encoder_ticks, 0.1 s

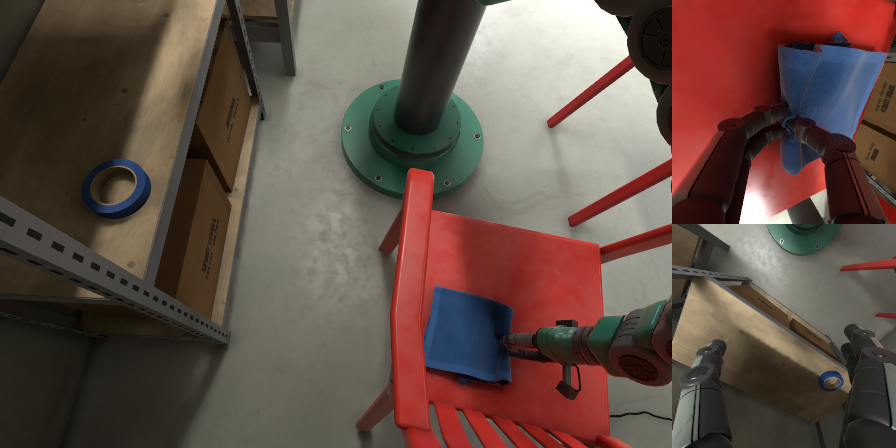R joints -21 9 -4 24 8 19 -88, 533 0 910, 0 0 -100, -30 95 0, 126, tips 0 -75 146, 12 74 147, -12 74 147. L joints 55 33 21 10 27 21 34, 212 793 455, 34 -22 -91, 77 -49 40, 0, tips 0 11 147, 12 -3 145, -12 -4 146. Camera 567 764 1226, -13 -38 -91, -95 31 1
1813,2147,2005,2326,2142,2262,1049,126,0,-75,146,12,74,147,-12,74,147,2673,2421,2285,2164,2354,2283,2432,0,0,11,147,12,-3,145,-12,-4,146

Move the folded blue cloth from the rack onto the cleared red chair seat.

1813,2147,2005,2326,2142,2262,1049,126,0,-75,146,12,74,147,-12,74,147,2673,2421,2286,2163,2353,2285,2433,0,0,-8,136,12,4,141,-12,6,140
